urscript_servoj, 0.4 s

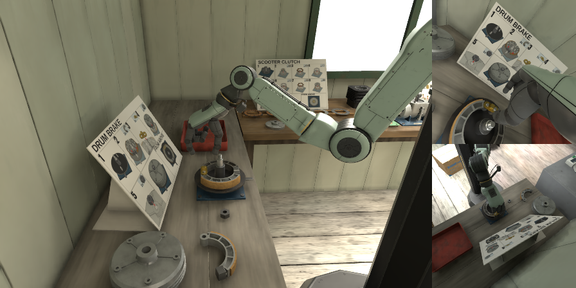R joints 44 16 103 16 -86 -23, 539 -342 143, 0 0 -100, 95 -30 0, 34, tips 19 20 149, 20 93 150, 8 53 89, -13 48 79. Torso joints 684. Camera 729 441 575, -25 -85 -45, -96 29 0
servoj([0.7676, 0.2844, 1.7991, 0.2751, -1.4940, -0.3995])
rq_move(180)
set_thumb([0.019, 0.020, 0.149])
set_index([0.020, 0.093, 0.150])
set_middle([0.008, 0.053, 0.089])
set_ring([-0.013, 0.048, 0.079])
set_torso([0.684])

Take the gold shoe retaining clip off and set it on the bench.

servoj([0.7655, 0.2796, 1.7899, 0.2716, -1.4816, -0.4010])
rq_move(200)
set_thumb([0.019, 0.027, 0.149])
set_index([0.020, 0.085, 0.150])
